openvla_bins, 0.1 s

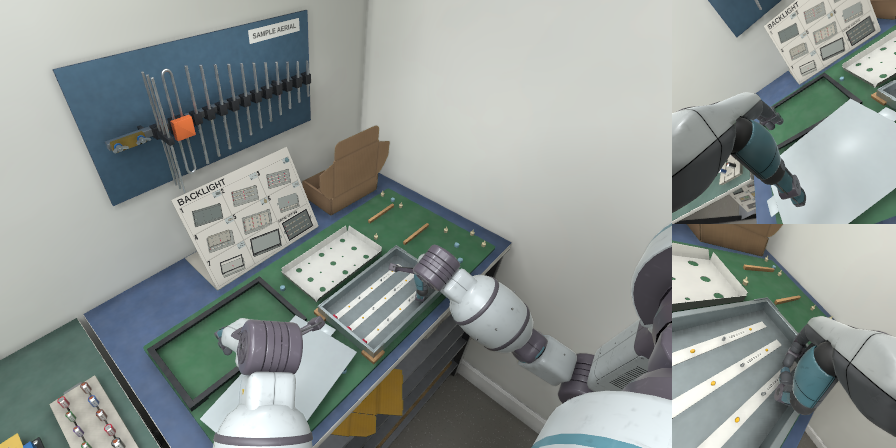R 247 193 1187, -2 75 66, 33 -62 72, 2, tips 24 41 131, 27 72 134, 9 56 79. L -170 291 843, -1 75 66, 71 47 -53, 119, tips 21 14 152, 30 -130 154, 6 -130 154. Base. Camera 1783, 1 -76 -65

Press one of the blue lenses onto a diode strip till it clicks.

128 127 127 128 128 128 0 128 128 128 128 128 128 128 128 128 128 128 128 128 128 128 255 128 128 128 128 128 128 128 128 128 128 128 128
